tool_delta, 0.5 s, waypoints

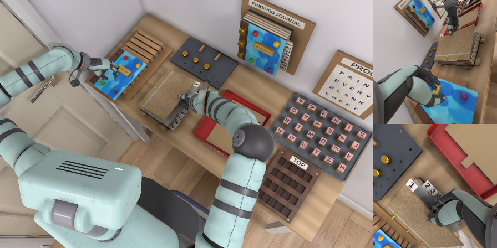R -137 954 479, -76 30 58, 24 95 -18, 2, tips 13 31 104, 20 46 106, 5 46 106. L -403 909 565, 0 100 0, -92 0 -39, 21, tips 13 -23 104, 20 -56 105, 5 -56 105. Base. Camera 1029, -12 92 36, 99 12 0

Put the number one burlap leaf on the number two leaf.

R562501499478499500519t500491499i500511499m500511499 L500499501500500500501t500500500i500500500m500499500 B500500500
